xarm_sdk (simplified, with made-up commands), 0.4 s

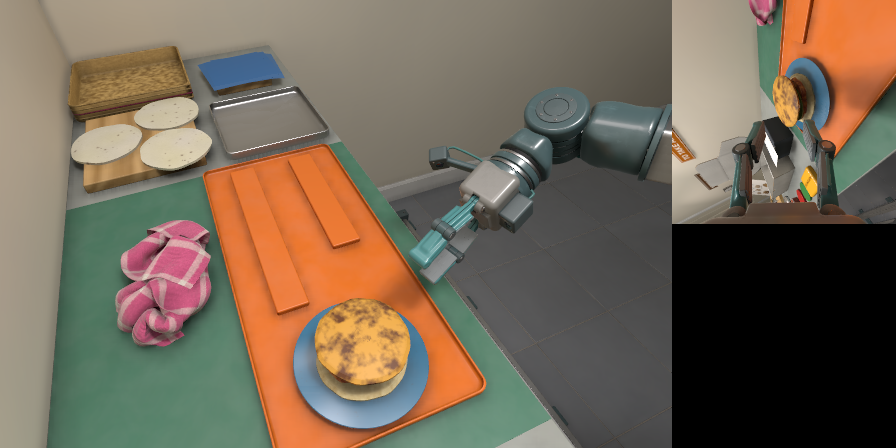R 419 426 116, -24 85 -47, 13 -45 -88, 49. Camera 169 643 498, 66 -26 -71, -38 -92 -2
arm.set_servo_cartesian([418.7, 425.8, 116.1, -117.9, -0.1, 15.5])
arm.set_gripper_position(432)

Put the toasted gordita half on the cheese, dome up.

arm.set_servo_cartesian([427.9, 390.7, 162.1, -117.9, 0.0, 15.5])
arm.set_gripper_position(626)
